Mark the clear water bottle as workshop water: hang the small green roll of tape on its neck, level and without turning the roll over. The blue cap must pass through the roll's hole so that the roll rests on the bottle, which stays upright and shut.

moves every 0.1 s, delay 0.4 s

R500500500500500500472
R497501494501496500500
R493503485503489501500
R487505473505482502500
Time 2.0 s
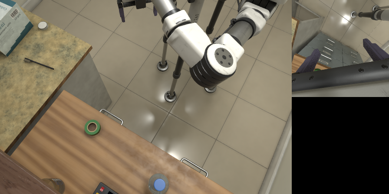C570 R493662389500600501597500523110e541622314

R482507463506478503500
R477509455506476504500
R474512449506475504500
R474513447506475505500
R474515446505475505500
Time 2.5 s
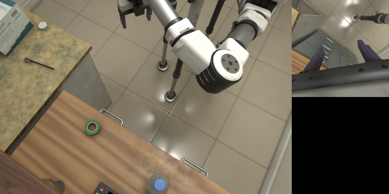C570 R489664380497600506590500543082e547624309

R474516447504475506500e520518489
R473518447504475506500
R473520447503475507500
R474521447503475507500
R475523449502475507500
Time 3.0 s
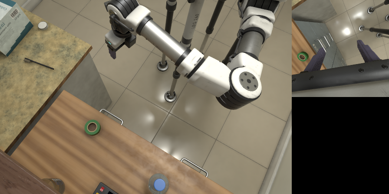C570 R474671352484598513560500580082e560632302

R475525449502475508500
R475528450501475508500
R476531451500475508500
R477534453499475508500
R479537455499475508500
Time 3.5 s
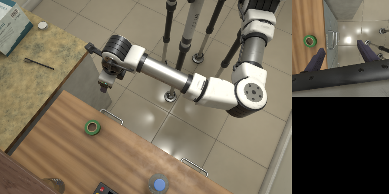C570 R462681328470595508525499597082e565640299

R481538460498475508500
R484536466497476508500
R488531475497479507500
R491523482498483505500
R494514491498489503500
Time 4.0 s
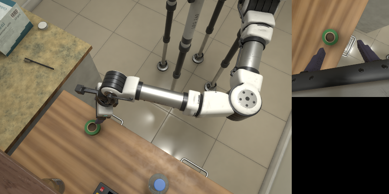C570 R450701303457590490477500597082e565650299

R497506497499495502500
hold
hold
R500500500
R498503500
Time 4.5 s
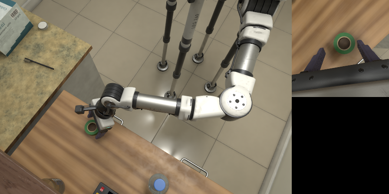C570 R447709297455587479457500590082e563655300

R492517501
R487528502
R490523502
hold
hold
R500500501500500500474
